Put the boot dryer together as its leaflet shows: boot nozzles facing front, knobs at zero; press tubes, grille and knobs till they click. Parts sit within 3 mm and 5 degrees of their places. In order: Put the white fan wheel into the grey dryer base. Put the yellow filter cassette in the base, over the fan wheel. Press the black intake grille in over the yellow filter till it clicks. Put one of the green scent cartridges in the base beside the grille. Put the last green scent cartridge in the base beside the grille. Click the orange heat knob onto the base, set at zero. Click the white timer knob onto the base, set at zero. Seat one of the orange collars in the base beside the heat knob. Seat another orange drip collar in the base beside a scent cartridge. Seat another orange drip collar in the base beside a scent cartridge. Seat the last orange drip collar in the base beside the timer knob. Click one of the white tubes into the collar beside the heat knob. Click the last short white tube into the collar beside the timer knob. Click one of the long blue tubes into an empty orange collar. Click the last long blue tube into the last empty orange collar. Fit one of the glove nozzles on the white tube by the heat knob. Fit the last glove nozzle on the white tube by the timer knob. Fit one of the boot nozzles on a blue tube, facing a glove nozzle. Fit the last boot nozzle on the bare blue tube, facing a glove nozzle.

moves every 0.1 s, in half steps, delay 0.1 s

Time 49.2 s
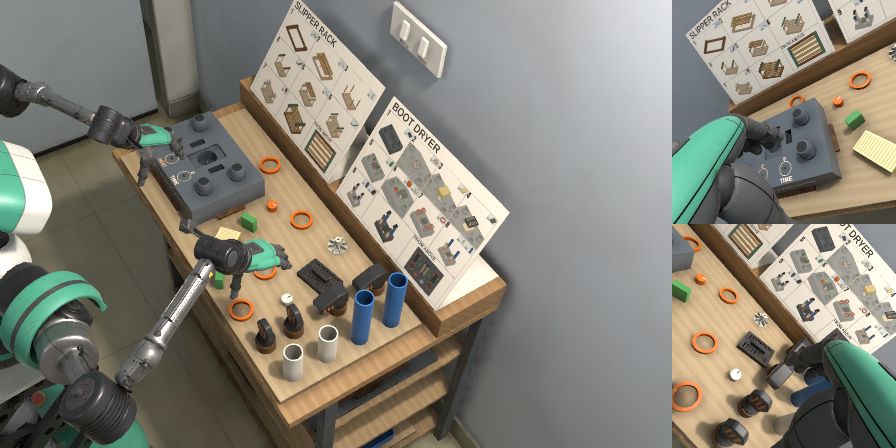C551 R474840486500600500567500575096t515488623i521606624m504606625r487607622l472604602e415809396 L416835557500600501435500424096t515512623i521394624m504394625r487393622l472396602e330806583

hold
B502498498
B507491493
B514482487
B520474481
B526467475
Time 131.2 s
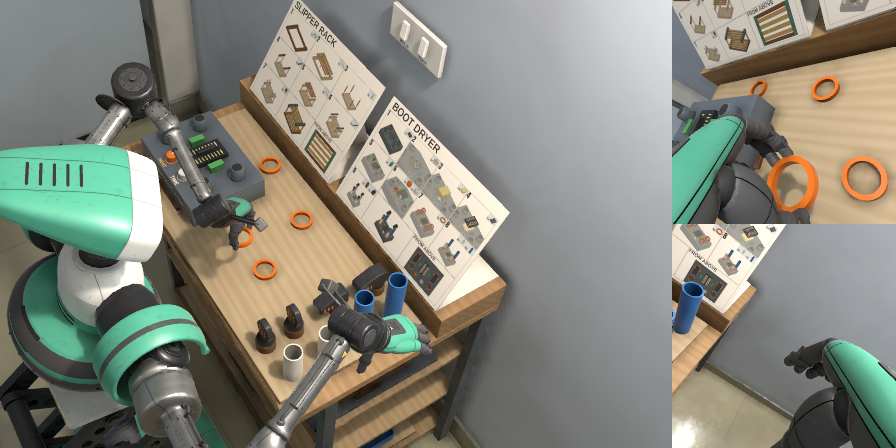C551 R538821432500600500585500553096t515488623i521606624m504606625r487607622l472604602e466801358 L460873543500600500471500404050t515487624i524422625m506422625r490458556l478458551e404799580

L483492609e400506526
L474494606
L468494605
L462494601
L456492600
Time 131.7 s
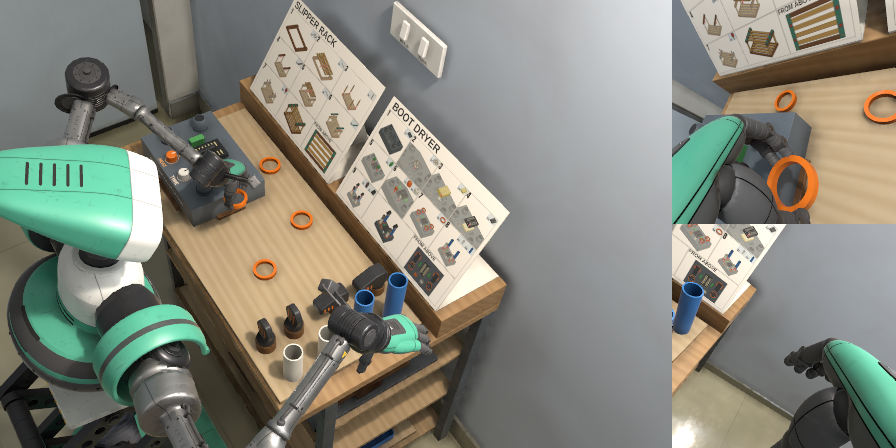C551 R538821432500600500585500553096t515488623i521606624m504606625r487607622l472604602e466801358 L455871571500600500470500404050t515487624i524422625m506422625r490458556l478458551e376803587

L449492597
L443494593502500500500
L436494588
L430492585
L425492581
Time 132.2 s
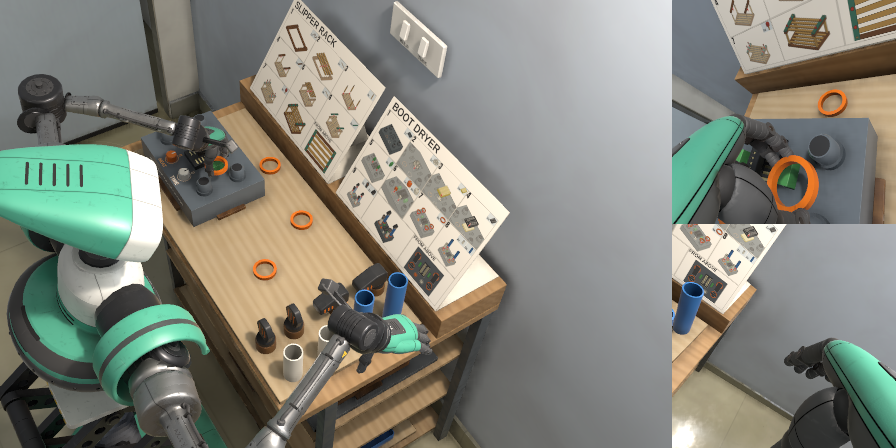C551 R538821432500600500585500553096t515488623i521606624m504606625r487607622l472604602e466801358 L440870596500600500470500405050t515487624i524422625m506422625r490458556l478458551e350814584

L423494578
L420496576e434550453
L420494574
L420496572
L422502572
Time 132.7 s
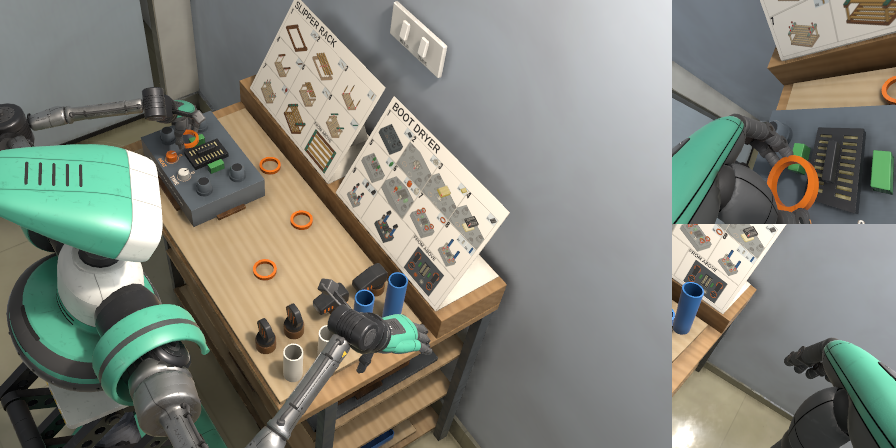C551 R538821432500600500585500553096t515488623i521606624m504606625r487607622l472604602e466801358 L419868617500600500470500405050t515487624i524422625m506422625r490458556l478458551e330826573

L433510562e472526469
L447518549
L469526530
L487526512
L496518502
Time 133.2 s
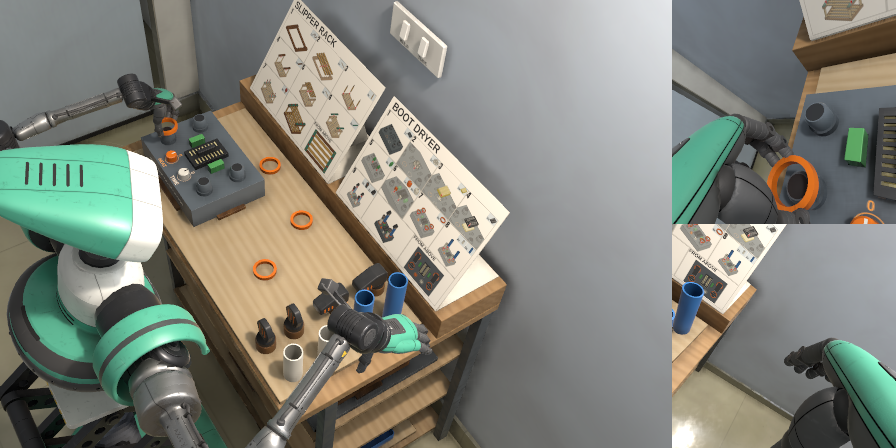C551 R538821432500600500585500553096t515488623i521606624m504606625r487607622l472604602e466801358 L405873629500600499470499405050t515487624i524422625m506422625r490458556l478458551e323832566

L500506500
hold
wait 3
L502502500
L502504500502500498500
L502508500
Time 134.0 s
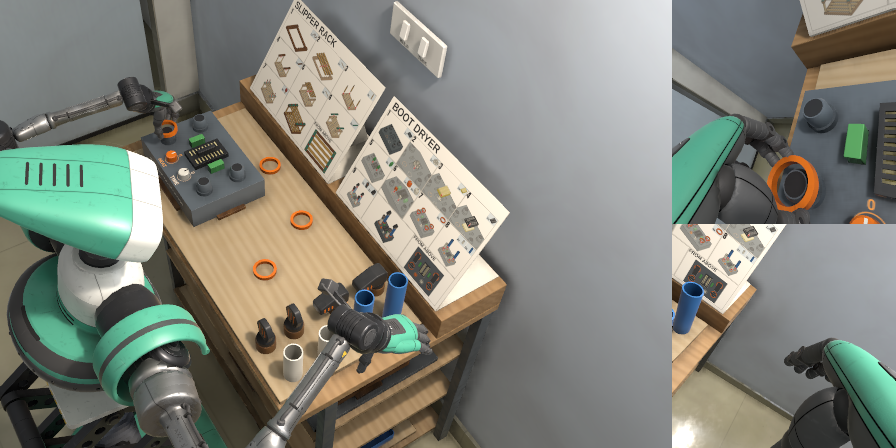C551 R538821432500600500585500553096t515488623i521606624m504606625r487607622l472604602e466801358 L405875629500600500470500405050t515487624i524422625m506422625r490458556l478458551e323832565

L500512500500500498500
L498520500
L498524500
L500524500
L500522498t500477496i498513498m501511498r500499500e502504500
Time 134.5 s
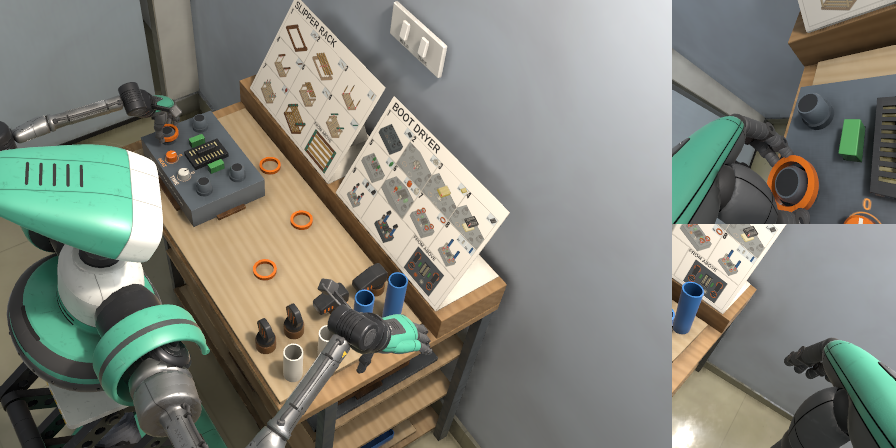C551 R538821432500600500585500553096t515488623i521606624m504606625r487607622l472604602e466801358 L406879630501600500470500405050t515487624i524422625m506422625r490458556l478458551e322832565

L500520498e502504500
L500512500e502504500
L500508500
hold
hold
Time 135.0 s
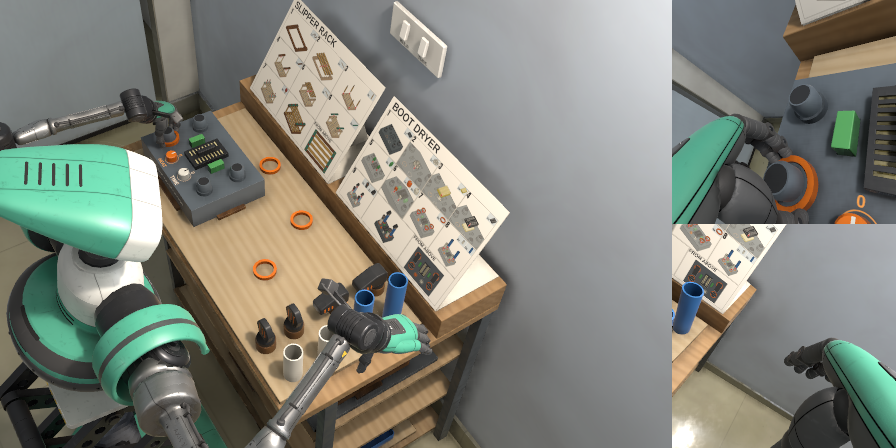C551 R538821432500600500585500553096t515488623i521606624m504606625r487607622l472604602e466801358 L406883629501600500470500405050t514487624i524422625m507422625r490457556l478458551e322832565

hold
Lt501489499i499507499m500506499
L500502500t500499500i500500501m500501500
Lt500501500i500499500m500499500
Lt500501500i500498500m500498500
Lt500501500i500498499m500497500
L498498500t500502500i500497500m500497500
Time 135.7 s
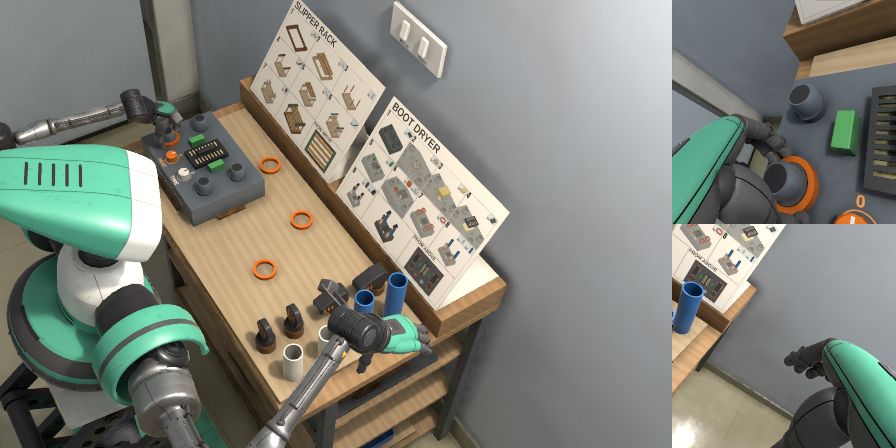C551 R538821432500600500585500553096t515488623i521606624m504606625r487607622l472604602e466801358 L406883629501600500470500405054t514489624i524421626m507421625r490457556l478458551e322832565

L498486500t501508500i500491500m500490500r500500503l500501503
L502472500t501511500i500488500m500487500r500501504
L513454494t501508500m500490500r500502507l501502506
L529444487m500496500l500501503
L555450475r500500503l500500503
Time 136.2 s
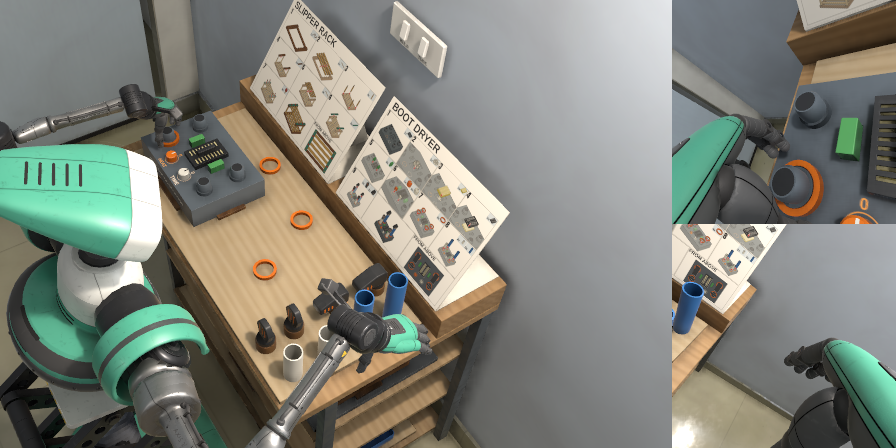C551 R538821432500600500585500553096t515488623i521606624m504606625r487607622l472604602e466801358 L407878629501600500470500404076t515499624i524409625m507408625r490459560l478460554e323832565

L580466464t500499500r500500502l500500502
L598484458500500502500t500499500r500500502
L602496458
L605502467r500500502l501500501
L608504477
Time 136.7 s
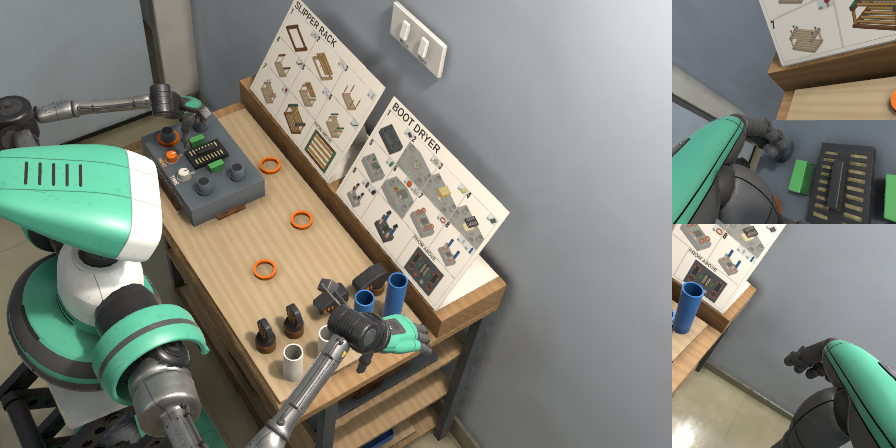C551 R538821432500600499585500553096t515488623i521606624m504606625r487607622l472604602e466801358 L427870620500600501471501404076t515499624i524407625m507407625r490459565l478460558e336821577

L612504491
L611504505l500501501
L609508515
L605516522
L591540523e607490505
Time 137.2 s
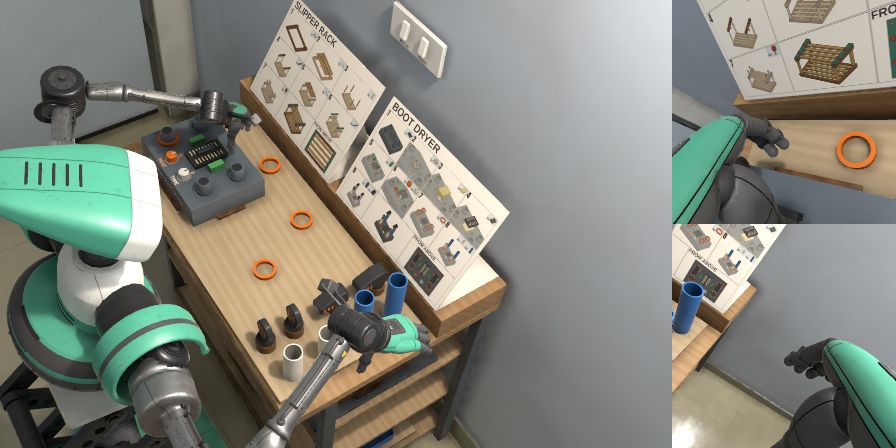C551 R538821432500600499585500553096t515488623i521606624m504606625r487607622l472604602e466801358 L456872619500600500471500404076t515499624i524407625m507407625r490459566l478461559e364809587

L575562521
L546572517502500500500
L523570509
L505556505
L498538502
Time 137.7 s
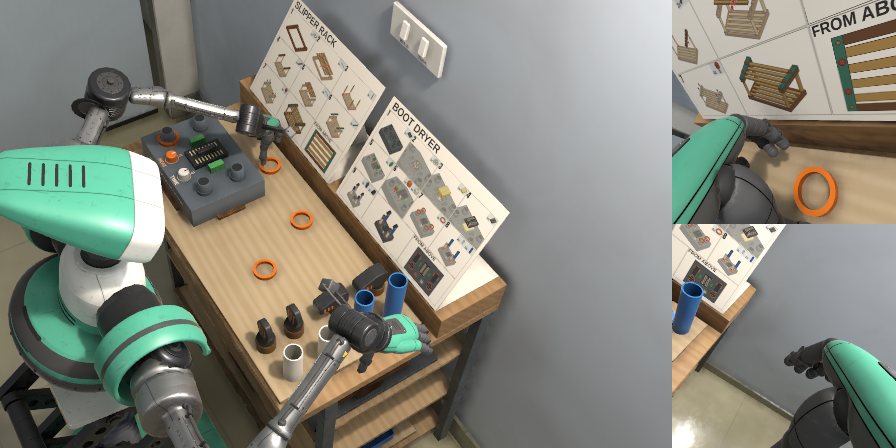C551 R539821432500600500585500553096t515488623i521606624m504606625r487607622l472604602e466802358 L474887623499600501471500404076t515499624i524407625m507407625r490459566l478461560e386811587

L498518500
hold
hold
hold
L498508502t500494500i500506500m500505500
L498520502498500500500
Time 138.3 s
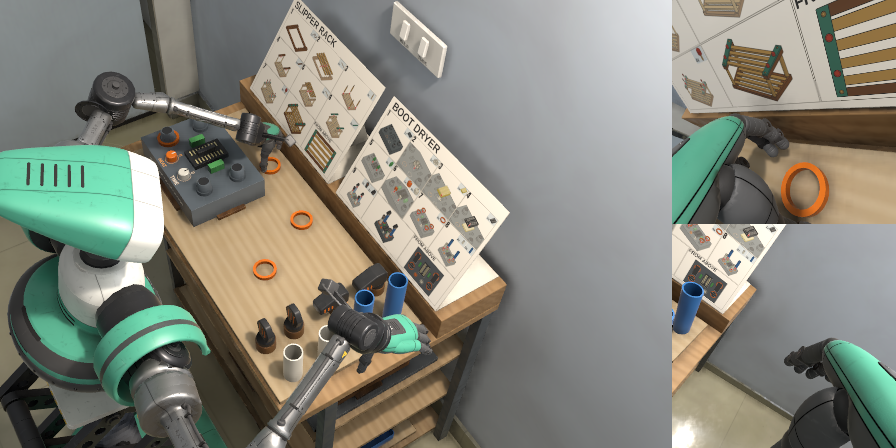C551 R538821432500600500585500553096t515488623i521606624m504606625r487607622l472604602e466802358 L473892623500600501471501404076t515499624i524407625m507407625r490459566l478461560e387813587

L498526500t500494500i500506500m500505500e508502497
L500524498t500495500i500506500m500505500
L500518500t500495500i500506500m500505500
L498518500t500495500i500505500m500505500
L500510500t500495500i500505500m500505500
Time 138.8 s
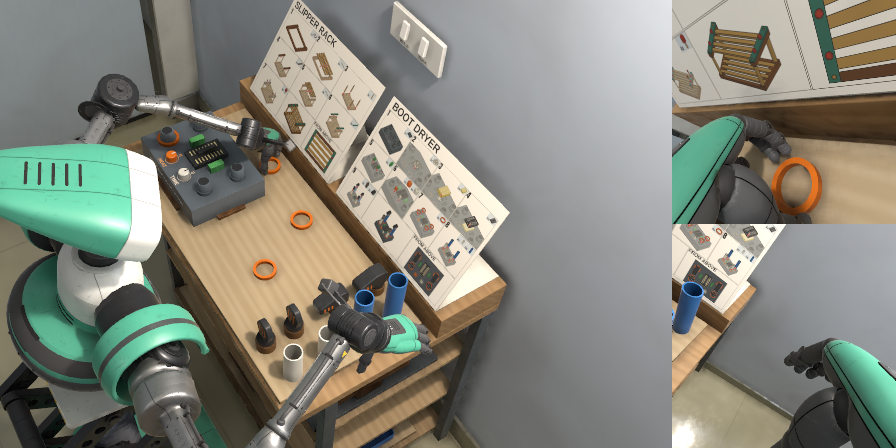C551 R538821432500600499585500553096t515488623i521606624m504606625r487607622l472604602e466801358 L473898623500600500471500404060t515491624i524417625m507415625r490459566l478461560e389814587

Lt500496500i500505500m500505500
Lt500501500i499500500m500505500
Lm500505500
Lt500499500i500501500m499500500
L500504500t501489500i500505500m500503500r500500498l501499499
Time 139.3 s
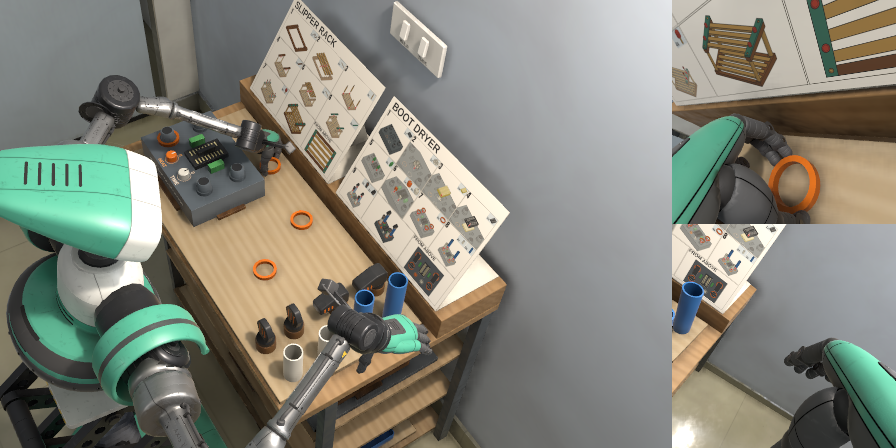C551 R538821432500600500585500553096t515488623i521606624m504606625r487607622l472604602e466801358 L473899623500600501471500404055t515490624i523419625m507421625r490459566l478461560e389815587

Lt501480498i500509499m500507499r500500497l501500497
L498500500t502476497i499511499m500509498
L498490500m500510497r500500497l501500497
L498476502t502478496i499513498m500512497r500500497l501499497
L496456502
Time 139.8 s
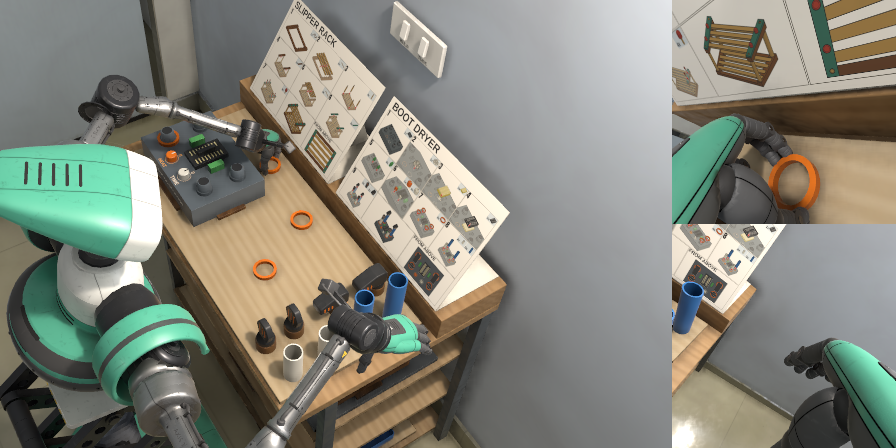C551 R539821432500600499585500553096t515488623i521606624m504606625r487607622l472604602e466801358 L473898623499600500471500404050t515486625i524421625m506421625r490459563l479461556e389815587

L492442503m500511498r500500497l500500498
L481428508l500500498
L465420514e454472503
L446424521r500499497l500499498
L431436526
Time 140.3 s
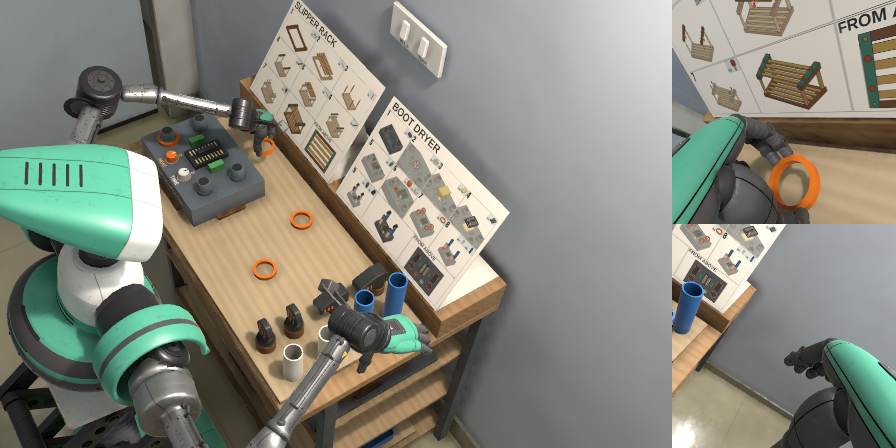C551 R538821432500600500585500553096t515488623i521606624m504606625r487607622l472604602e466801358 L468881626500600500471500404050t515486624i524421625m507422625r490460559l479460553e380810588

L419450534
L412464537
L408476537t502477496r499499499l500499499
L406484537
L408488535
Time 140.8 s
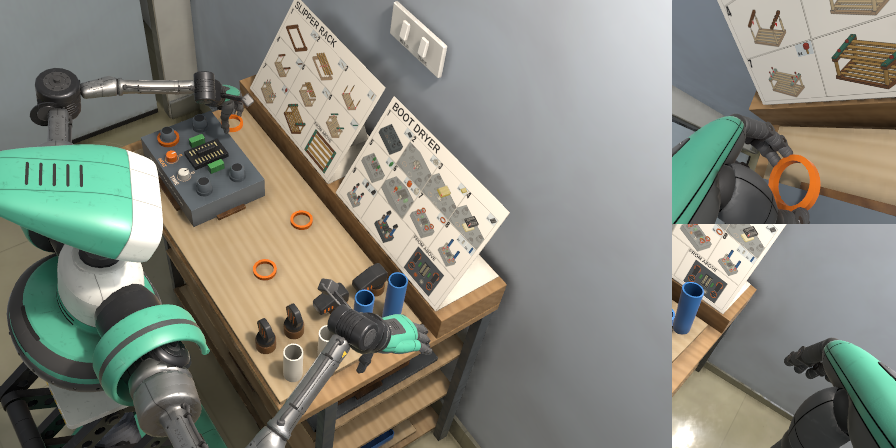C551 R538821432500600500585500553096t515488623i521606624m504606625r487607622l472604602e466801358 L445870635500600500471500404050t515486624i524421625m507422625r490458557l478459551e358811586

L411494535
L425506529
L442516523
L467522514
L487524506
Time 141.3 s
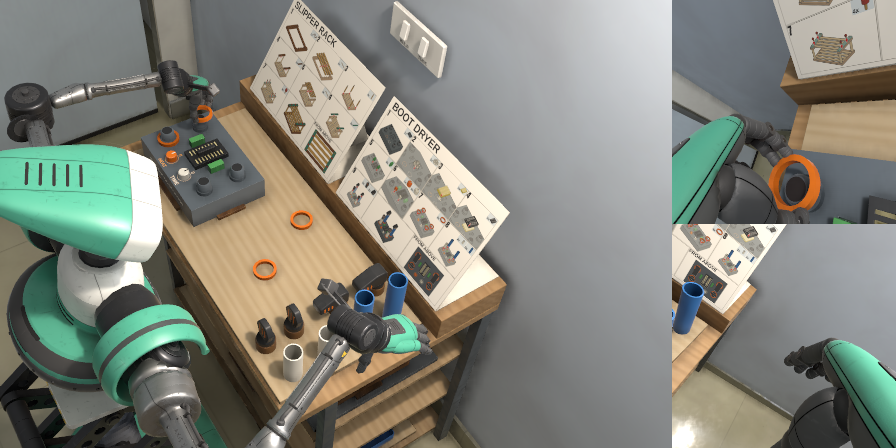C551 R538821432500600500585500553096t515488623i521606624m504606625r487607622l472604602e466801358 L426871642500600500470500404050t515486624i524421625m507422625r490458556l478458551e342818581

L498516500
L500506500502500500500
hold
hold
L500500500
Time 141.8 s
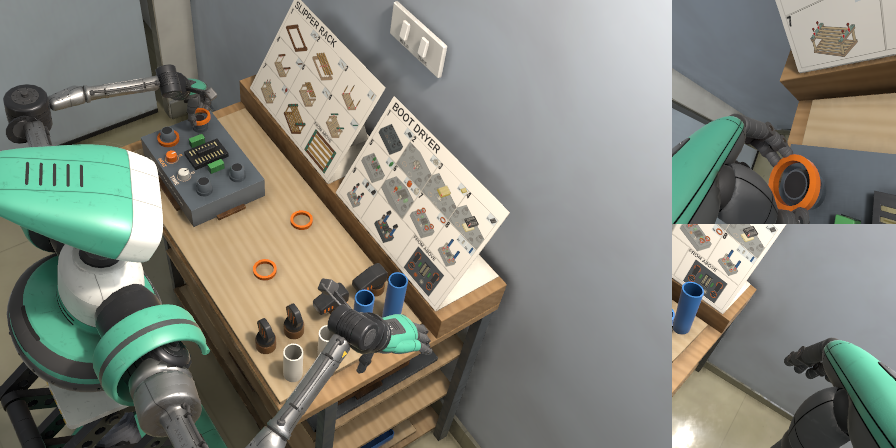C551 R538821432500600500585500553096t515488623i521606624m504606625r487607622l472604602e466801358 L425874643500600500470500404050t515486624i524421625m507422625r490458556l478458551e341819581

L498504500
L498510500
L498514500
L500518500
L500522500
L500524500
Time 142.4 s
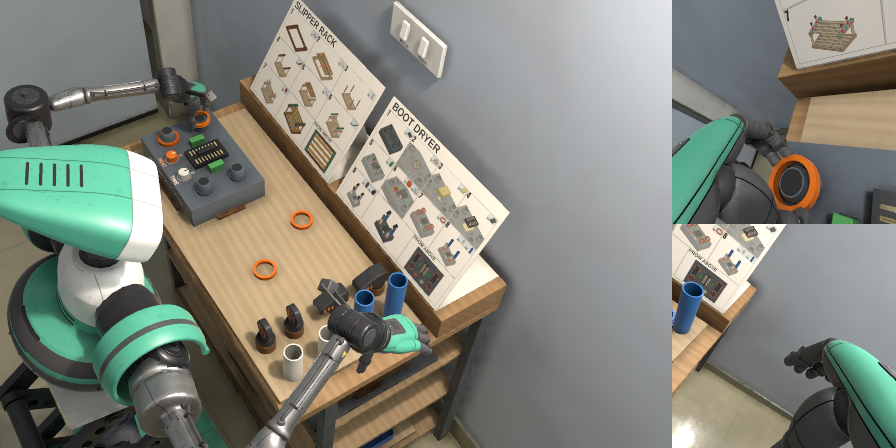C551 R538821432500600500585500553096t515488623i521606624m504606625r487607622l472604602e466801358 L425877643500600500470500404050t515486624i524421625m507422625r490458556l478458551e341819581

L500524500
L500520500
L500512500
L500506500
hold
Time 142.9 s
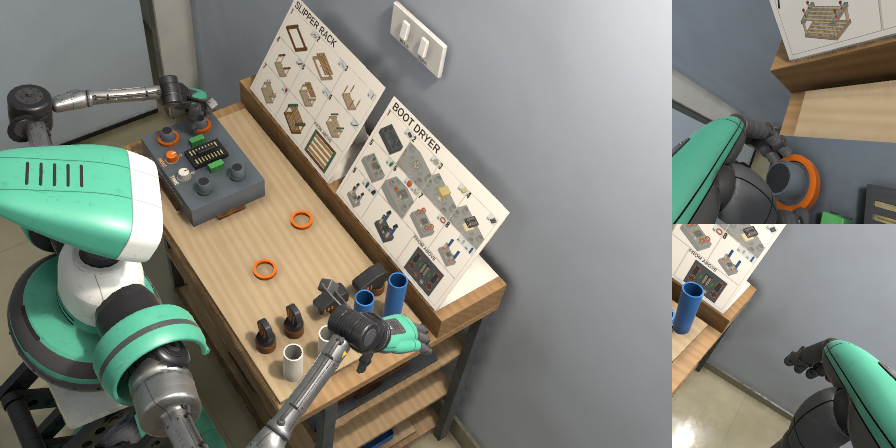C551 R538821432500600500585500553096t515488623i521606624m504606625r487607622l472604602e466801358 L425883643500600500470500404050t515486624i524421625m507422625r490458556l478458551e342819581

hold
L500502500t501488499i499506499m500505499
Lt500501500i500501500m500501500
Li500499500m500499500
Lt500502500i500499500m500499500
Lt500502500i500498500m500498500
L498498498t500503500i500497500m500497500
L498488498t500509500i500492500m500490500r500501504l500500502
L502472500t501512500i500489500m500486500l500501503
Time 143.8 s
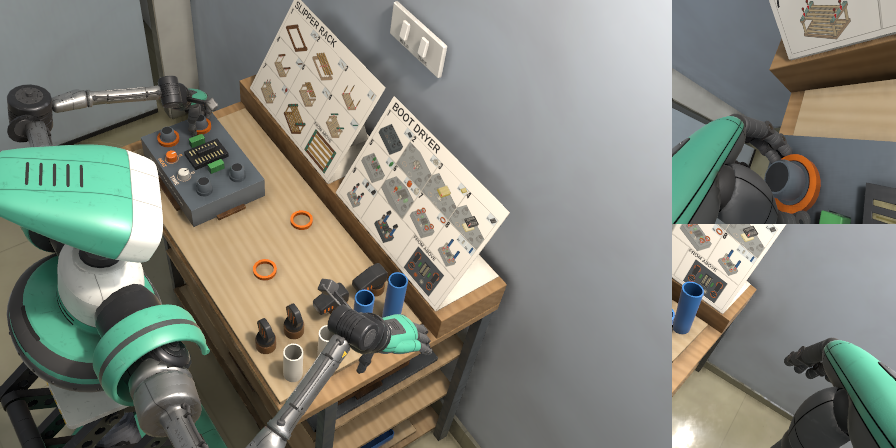C551 R538821432500600500585500553096t515488623i521606624m504606625r487607622l472604602e466801358 L425883643500600500470500404057t514490624i524418625m507418625r490458556l478458551e342819581

L510452497500502500500t501508500m500490500r501503504l501502506
L521440489500506502500m500496500r500501505l501502505
L545444474500514502500i499499500l500500503
L572460461500518500500t500499500r500499503l500500502
L589484453500520500500r500500502l500500502
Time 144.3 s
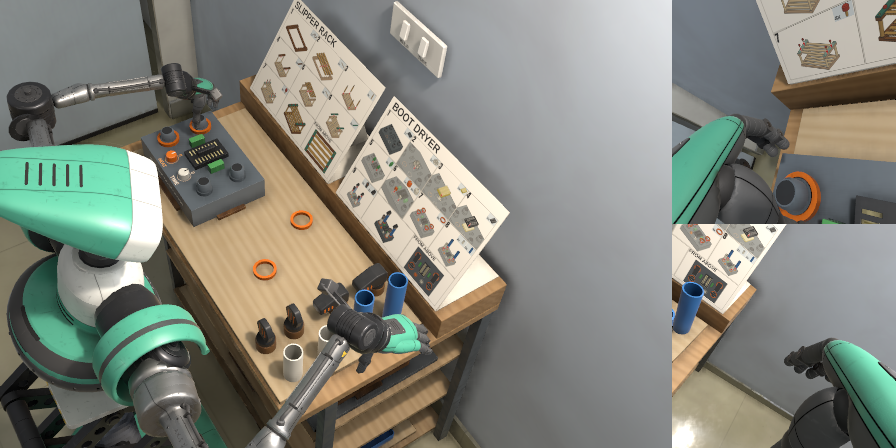C551 R538821432500600500585500553096t515488623i521606624m504606625r487607622l472604602e466801358 L432870639499600501464500407077t515500624i524407625m507407625r490460564l478460557e343817582

L595502448500522500500r500500502e555474522
L594516444500522500500
L594518442500522498500
L589524437498522498500
L587522435500522498500e566486510
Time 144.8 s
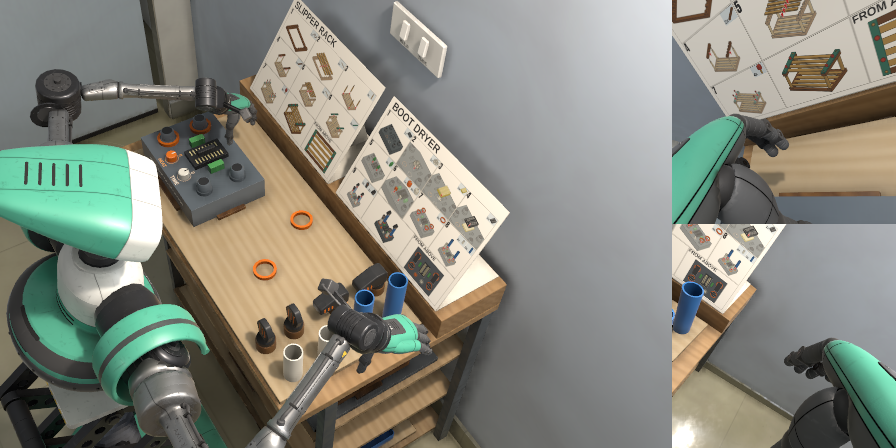C551 R538821432500600499585500553096t515488623i521606624m504606625r487607622l472604602e466801358 L456873625499600501446500416076t515499624i523408625m507407625r490460566l478461559e358812587

L582522430500520500500
L578520424500520500500
L571522419500522498500
L567522418500522498500e560498499
L562520414500522500500e560492495
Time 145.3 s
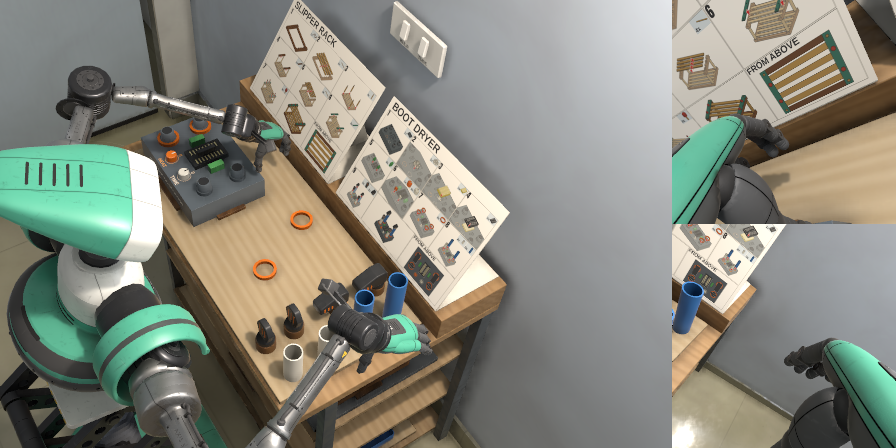C551 R538821432500600499585500553096t515488623i521606624m504606625r487607622l472604602e466801358 L477879605500600501431500428076t515499624i523408625m507407625r490460566l478461559e375810588

L560520410500522500500e562494493
L558522411500520498500
L552532413500520500500
L548530428500518498500
L534536444498512500500
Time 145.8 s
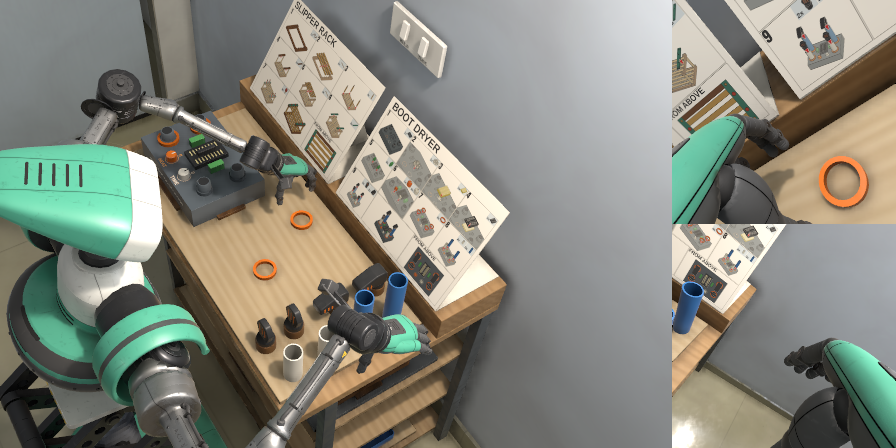C551 R538821432500600500585500553096t515488623i521606624m504606625r487607622l472604602e466801358 L493885582499600501418500442076t515499624i523408625m507407625r490460566l478461559e392810586

L518534468498506500500
L509530487e516508496
L502518498
hold
hold
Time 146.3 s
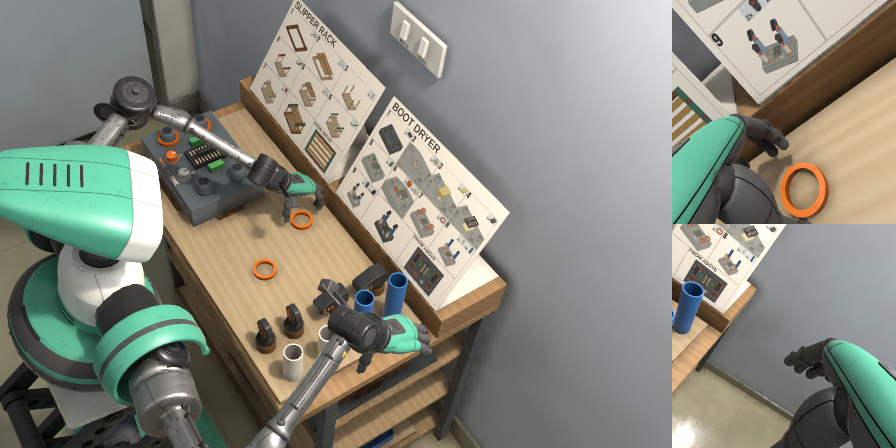C551 R538821432500600500585500553096t515488623i521606624m504606625r487607622l472604602e466801358 L496892576499600501416500445076t515499624i523408625m507407625r490460566l478461559e399813584

hold
L496510502502500498500t500498500i500503500m500503500
L496520502t500495500i500505500m500505500
L498526500i500505500
L500522500t500496500i500505500m500505500
L500518500t500496500i500505500m500505500
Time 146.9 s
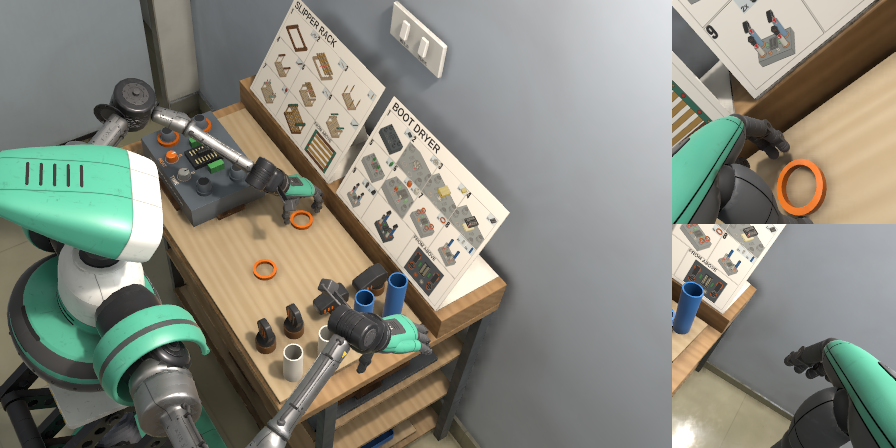C551 R538821432500600500585500553096t515488623i521606624m504606625r487607622l472604602e466801358 L496896576500600501416501445068t515495624i523412625m507411625r490460566l478461559e399815584

L500514500t500496500i500505500m500505500
L500510500t500496500i500505500m500505500
Lt500496500i500505500m500505500
L498502500t500496500i500505500m500505500
Lt500496500i500505500m500505500
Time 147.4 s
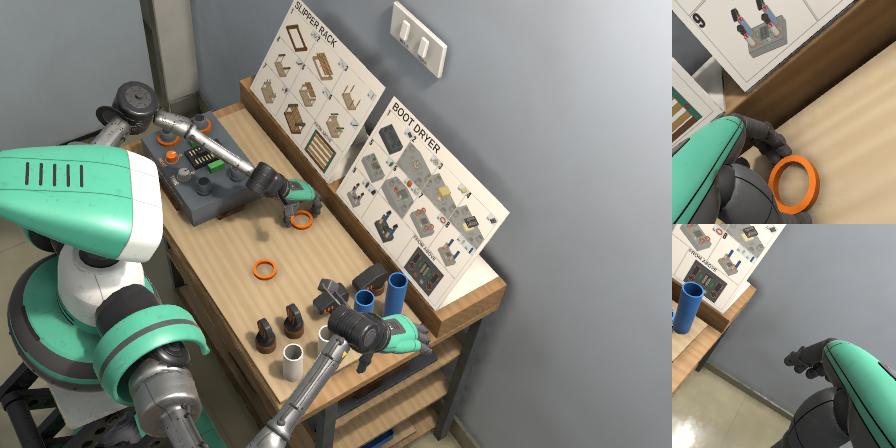C551 R538821432500600500585500553096t515488623i521606624m504606625r487607622l472604602e466801358 L496899576500600501416501446057t515491624i523419625m507419625r490460566l478461559e400817584

Lt500495500i500505500m500505500
L500502502t499500500i500499500m500505500
Lt500495500i500502500m500502500
Lt500486499i500506499m500505498r500499498l501500498
Lt501477497i499510498m499508497r500500497
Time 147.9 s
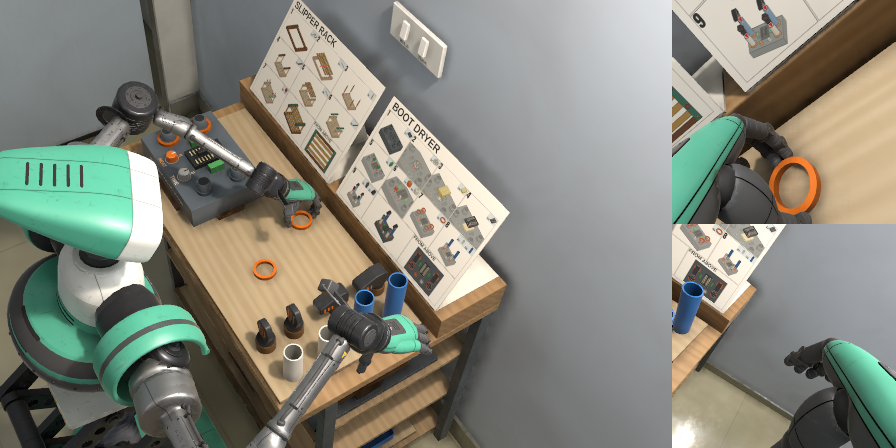C551 R538821432500600500585500553096t515488623i521606624m504606625r487607622l472604602e466801358 L496899576500600501416501446053t515491625i523422626m507423626r490460566l478461559e400817584

L498500500t501476496i499510498m499509497l501500497
L498490500t501475496i499511498m500510497r500500497
L498474502m500510498r500500497l501500498
L494452503m500511498l500500498e484476504
L487436506r500500497l500500498e476464505
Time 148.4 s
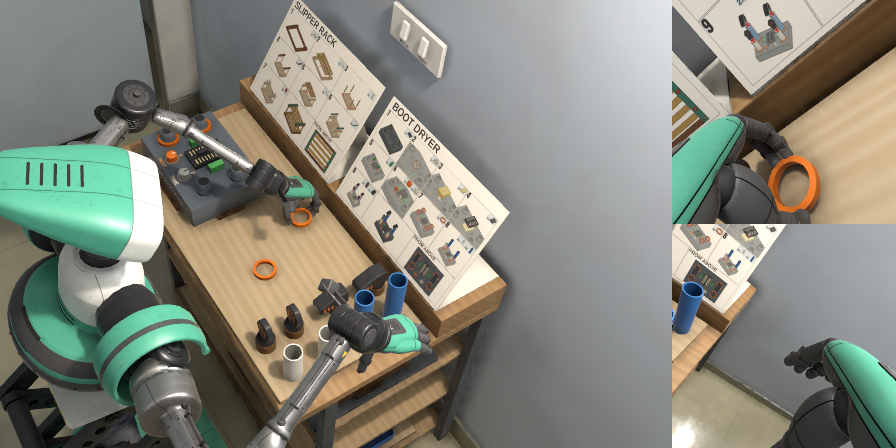C551 R539821432500600500585500553096t515488623i521606624m504606625r487607622l472604602e466801358 L496896577500600501416501445050t515488624i524423625m506423625r490460561l479460556e399816584

L470426516
L453424526r500499497l500499498
L436432536
L422444541
L413456545r500499498l500499498
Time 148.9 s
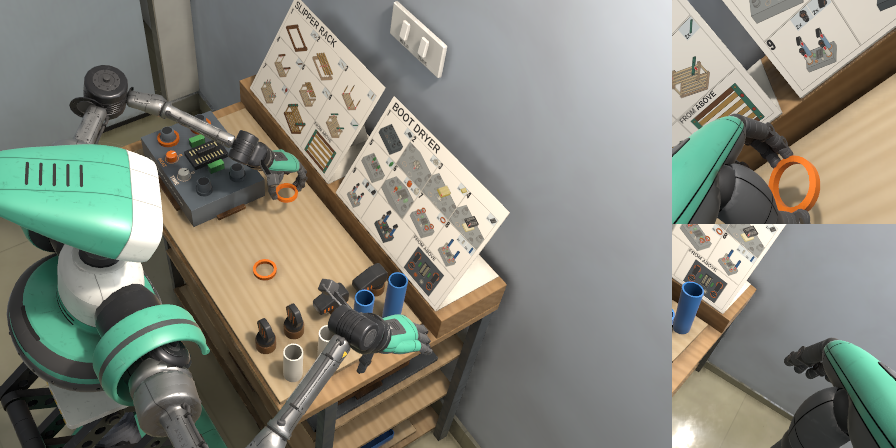C551 R539821432500600500585500553096t515488623i521606624m504606625r487607622l472604602e466801358 L484878583501600501416501445050t515488624i524423625m506424625r490459558l478459553e385808587

L409464547e395506498
L407474549e396512490
L411480549t502477496r499498499
L421494544498500502500
L436508534
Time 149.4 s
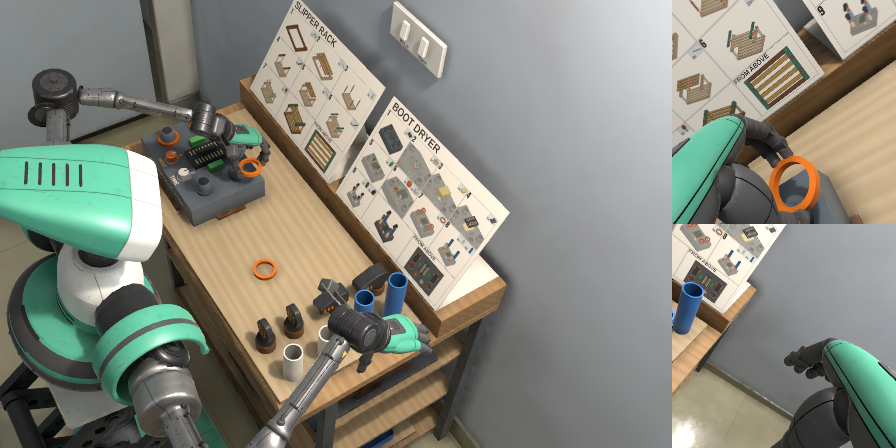C551 R538821432500600500585500553096t515488623i521606624m504606625r487607622l472604602e466801358 L461870595501600501416501445050t515488624i524423625m506424625r490458556l478459551e357811586

L462520521
L487524508
L498518500
hold
hold
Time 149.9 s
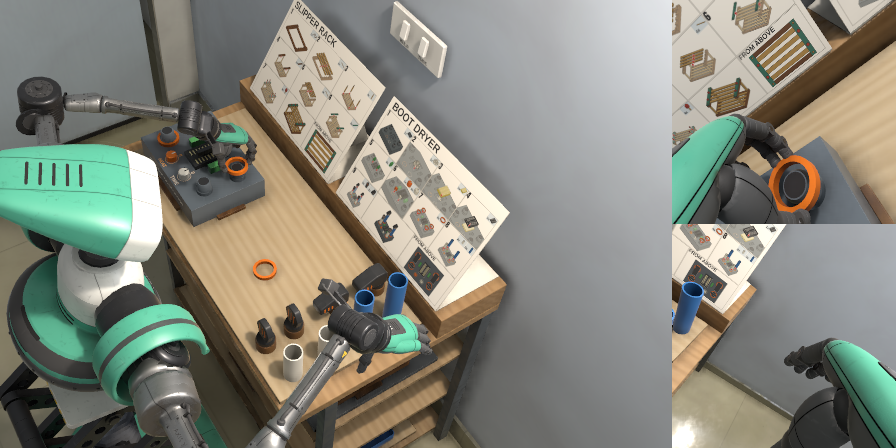C551 R539821432500600500585500553096t515488623i521606624m504606625r487607622l472604602e466801358 L454874599500600500416500445050t515488624i524423625m506424625r490457556l478459551e348815584

hold
L500500502502500502500
L500504504504500502500
L500510502
L500514500502500500500
L500518500
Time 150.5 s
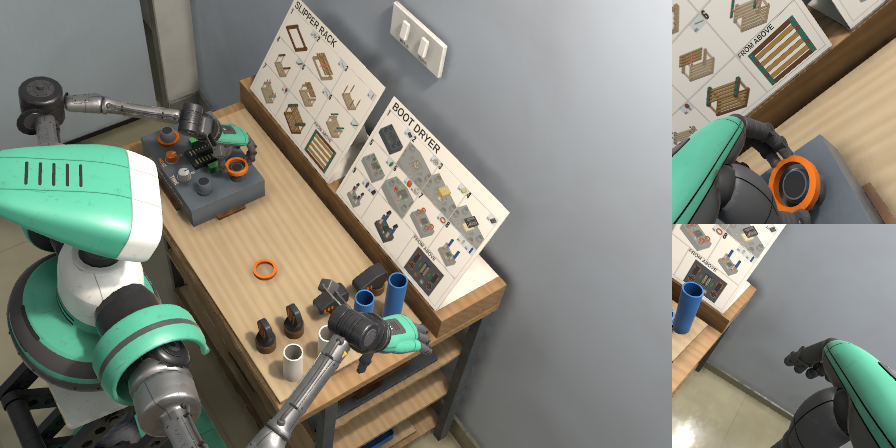C551 R538821432500600500585500553096t515488623i521606624m504606625r487607622l472604602e466801358 L454876599499600502416500445050t515488624i524423625m506424625r490457556l478459551e349815584

L500522500
L498524500
L498524500
L500520500
L500514500
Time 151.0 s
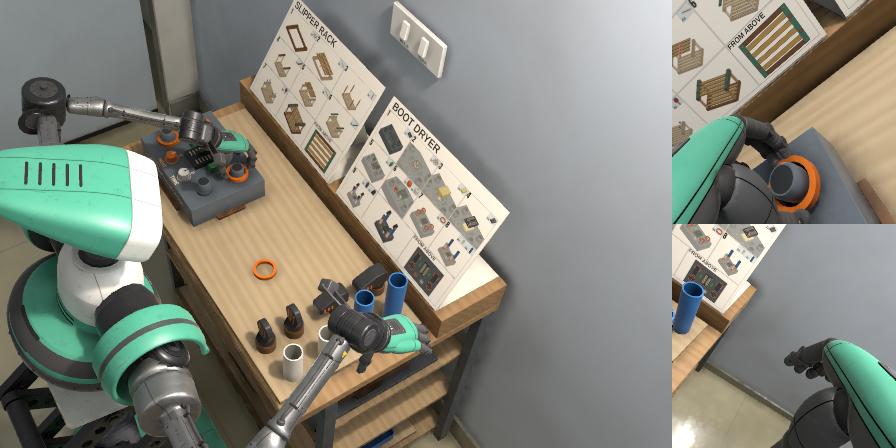C551 R538821432500600500585500553096t515488623i521606624m504606625r487607622l472604602e466801358 L454882599499600502416501445050t515488624i524423625m506424625r490457556l478459551e350816584

hold
hold
L500502500t501483498i499509499m500508498
Lt500494500i500503500m500503500
Lt500501500i500499500m500499500
Lt500501500i500499500m500499500
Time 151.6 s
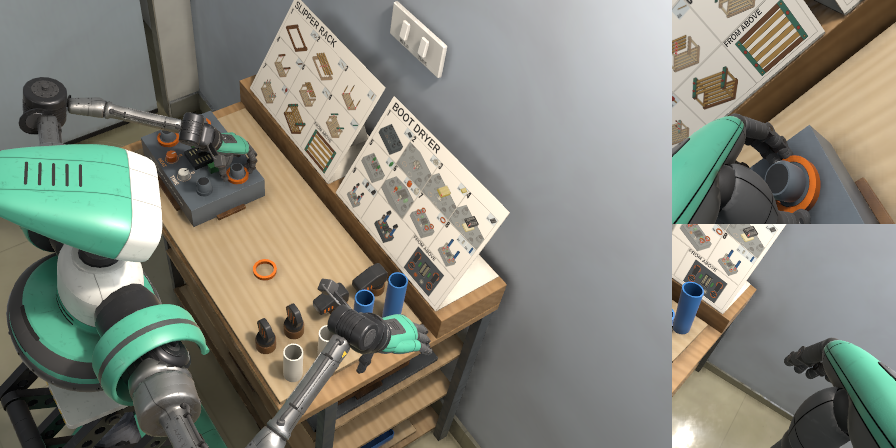C551 R538821432500600500585500553096t515488623i521606624m504606625r487607622l472604602e466801358 L454883599499600502416501445050t515488624i524422625m506423626r490457556l478459551e350816584

Lt500502500i500498500m500498500
L498498500t500502500i500498500m500498500
L498488500t500506500i500494500m500493500r500501501l500501501
L500472498500502500500t500511500i500489500m500486499r500501502
L505454487500506500500t500508500i500489500r500502506l501502505
L509446471500510500500m500492500r500501504l501501504
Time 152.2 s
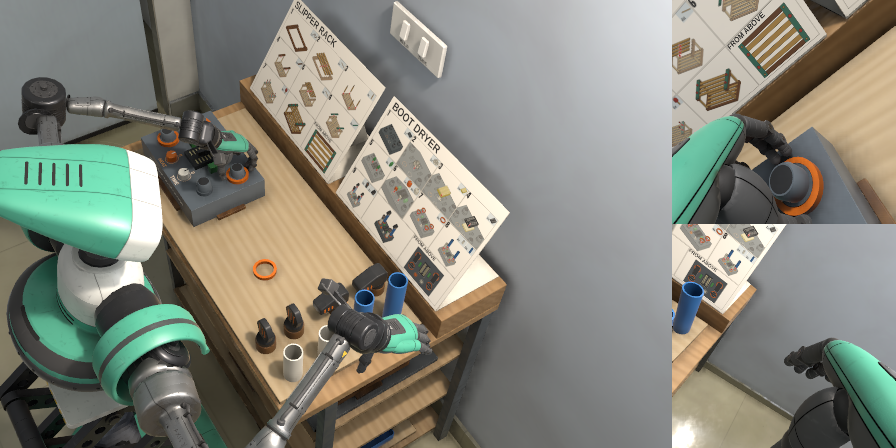C551 R538821432500600500585500553096t515488623i521606624m504606625r487607622l472604602e466801358 L454880599499600502416501446065t515495624i524415625m506415625r490458557l478459552e350816584

L519454441500514500500m500498500r501503505l501502504
L530474416500520500500r501502503l501500504
L534498399498522500500t500499500r500501503e538480514
L536514395498524500500t500499500
L536522397498524500500r500500502l500500502
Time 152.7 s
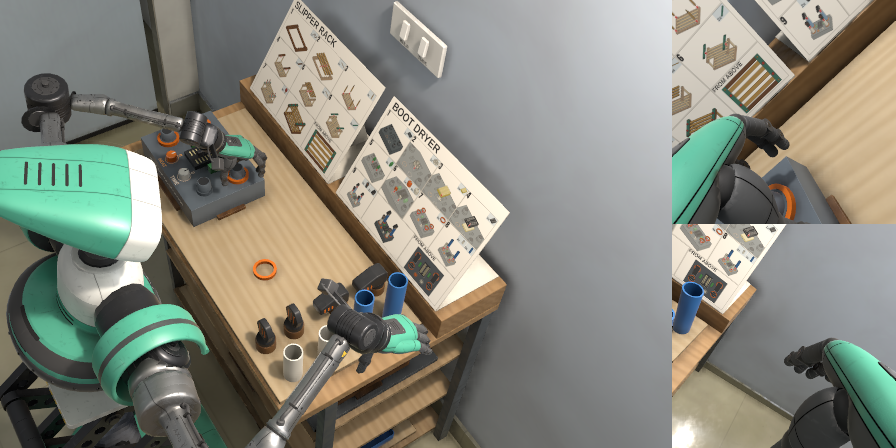C551 R538821432500600499585500553096t515488623i521606624m504606625r487607622l472604602e466801358 L460872582500600502409501459077t515499624i524408625m506407625r491461563l479461558e354813585

L534530397498524500500r500499502
L534532395498524500500e574488509
L534532397498524498500e579488505
L532534399498522498500e585494500
L531538404498522500500
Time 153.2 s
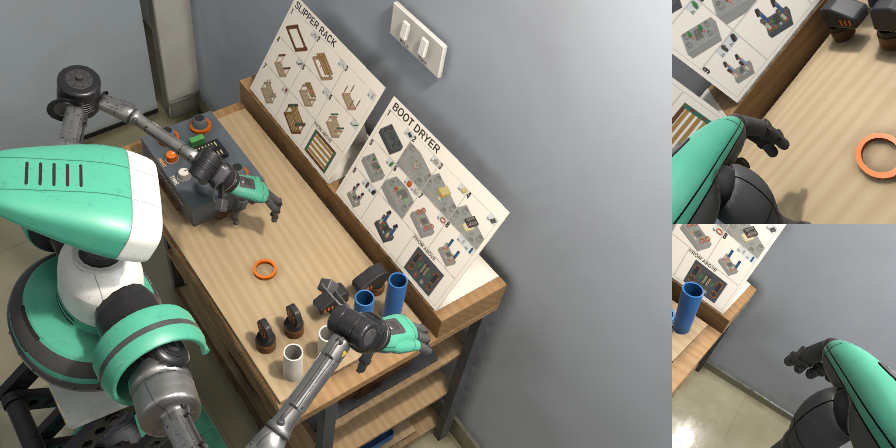C551 R538821432500600499585500553096t515488623i521606624m504606625r487607622l472604602e466801358 L469879555500600502402500479076t515499624i524408625m506407625r490460566l479461560e372809588

L525542419498520500500
L521542439500516498500
L512538466500508498500
L505532487
L500518498
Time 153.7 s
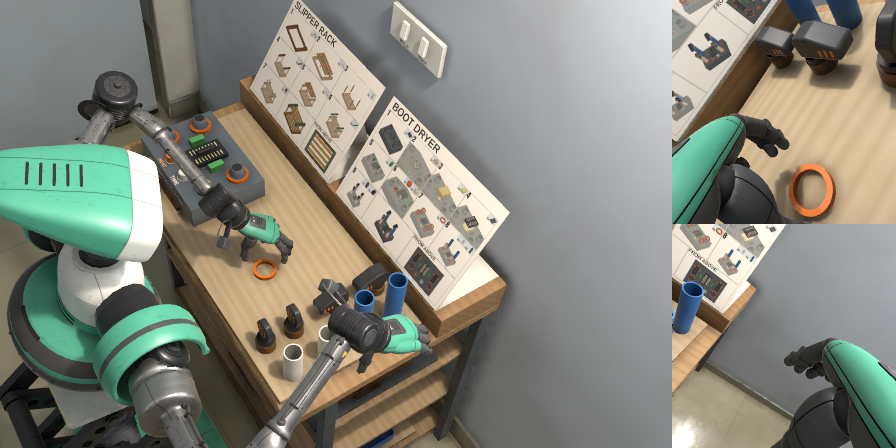C551 R539821432500600499585500553096t515488623i521606624m504606625r487607622l472604602e466801358 L475890536500600501400500494076t515499624i524408625m506407625r490460566l479461560e389813587

hold
hold
hold
L498508500498502500500t500496500i500503500m500503500
L496518500t500494500i500505500m500505500
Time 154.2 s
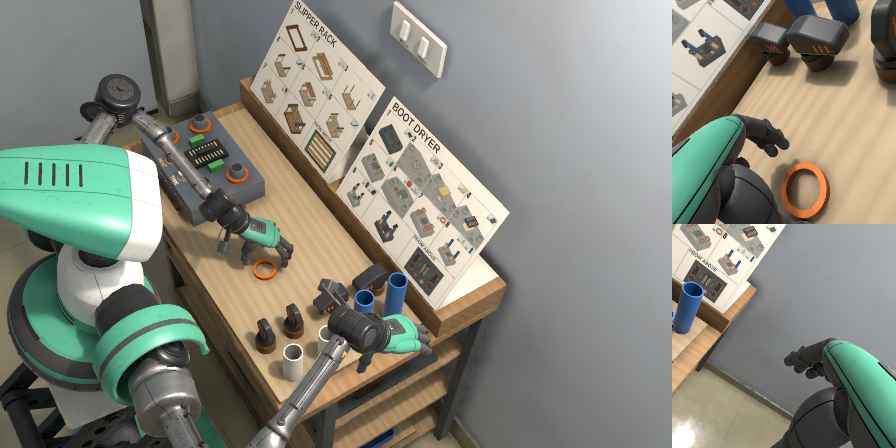C551 R538821432500600500585500553096t515488623i521606624m504606625r487607622l472604602e466801358 L475893536500600501400500495076t515499624i524408625m506407625r490460566l479461560e390814587

L498524500t500494500i500505500m500505500e506506499
L500524500t500494500i500505500m500505500
L500520500t500495500i500505500m500505500
L498514500t500495500i500505500m500505500
L498508500t500495500i500505500m500505500
